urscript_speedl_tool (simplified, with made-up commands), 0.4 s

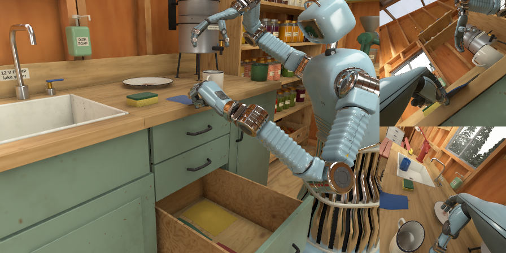R 88 40 1186, 0 100 0, -100 0 -3, 108, tips 16 23 126, 25 155 127, 7 155 127, -11 156 122, -28 156 103. L 22 218 903, -52 63 57, 42 77 -47, 0, tips 17 -74 127, 18 -95 128, 7 -70 80, -9 -63 69, -21 -61 60. Camera 1113, 0 32 95, 100 0 0

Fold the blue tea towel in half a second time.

right: speedl(in_tool([0.000, 0.000, 0.000, 0.00, 0.00, 0.00]), a=5)
right: rq_move(0)
right: set_thumb([0.000, 0.000, 0.000])
right: set_index([0.000, 0.000, 0.000])
right: set_middle([0.000, 0.000, 0.000])
right: set_ring([0.000, 0.000, 0.000])
right: set_little([0.000, 0.000, 0.000])
left: speedl(in_tool([0.001, -0.017, -0.005, -0.24, 0.00, 0.00]), a=5)
left: rq_move(255)
left: set_thumb([0.000, 0.000, 0.000])
left: set_index([0.000, 0.000, 0.000])
left: set_middle([-0.002, -0.005, -0.004])
left: set_ring([-0.002, 0.001, -0.008])
left: set_little([-0.001, 0.000, -0.004])
